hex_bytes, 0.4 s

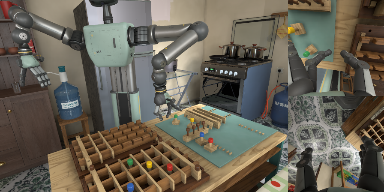R -590 193 887, 0 100 0, 97 0 -23, 126, tips 0 -75 145, 23 74 147, 0 74 147, -23 74 147. L 86 424 883, 9 99 5, -85 11 -51, 23, tips 0 21 145, 23 -103 129, 0 -19 146, -23 -102 129. Base. Camera 542, -2 32 95, 100 6 0

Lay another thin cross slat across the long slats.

8048067FD80080080000080080080080080080080080080080080080089132988F800800800D1E800800800800800800800800800800800800800800800
